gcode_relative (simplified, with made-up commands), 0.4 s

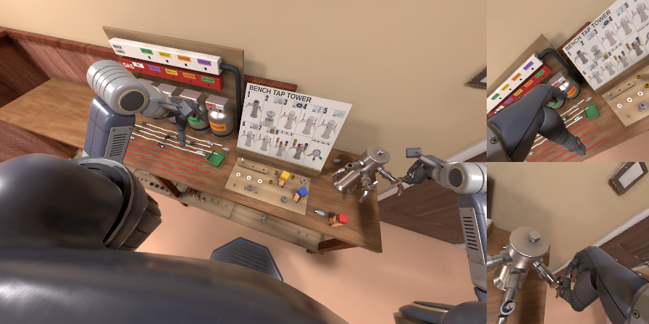R 521 -417 1016, 7 -4 -100, 92 -38 8, 0, tips 19 34 106, 19 55 108, 7 45 63, -11 43 56, -22 42 51. L 382 295 1131, 0 0 -100, -100 0 0, 96, tips 15 12 123, 21 -106 124, 4 -106 125, -13 -107 122, -28 -104 102. Base. Camera 98 23 1508, 50 18 -85, 33 -94 0

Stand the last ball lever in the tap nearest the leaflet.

T1 G91 G1 X0.0 Y0.0 Z0.0 A0.0 B0.0 C0.0 S9.6
T1 M100 (thumb) -1.1 -3.3 0.2
T1 M100 (index) -1.0 8.4 0.1
T1 M100 (middle) 0.0 -0.7 6.3
T1 M100 (ring) 0.8 -2.4 4.5
T1 M100 (little) -0.1 -1.2 3.8
